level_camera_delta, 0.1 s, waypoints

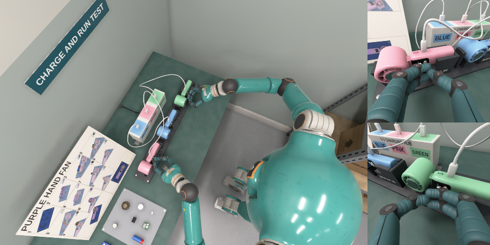R 31 959 486, -83 56 -2, -2 0 100, 0, tips 0 -6 129, 12 3 131, -12 3 130. L -115 950 161, -62 47 63, 71 -1 70, 0, tips 0 4 144, 12 -4 146, -12 -5 146. Base. Camera 1012, 1 94 35, 100 -1 0

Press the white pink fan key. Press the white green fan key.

R497500502500500500501t500501499i500500500m500500500 L497501501499500500500t500499500i500500500m500500500 B500500500
